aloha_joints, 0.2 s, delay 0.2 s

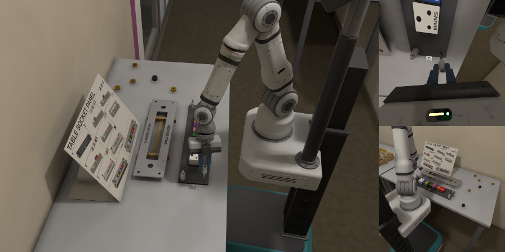R joints -38 16 142 44 22 68, 292 256 82, -9 26 -96, -95 -32 0, 16. Torso joints 480. Base. Camera 179 1176 1145, 14 -72 -68, -98 -20 1
[-0.666, 0.281, 2.480, 0.768, 0.384, 1.194, 0.15, 0.480, 0.000, 0.000, 0.000]

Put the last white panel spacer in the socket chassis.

[-0.666, 0.313, 2.483, 0.831, 0.360, 1.126, 0.00, 0.480, 0.000, 0.000, 0.000]
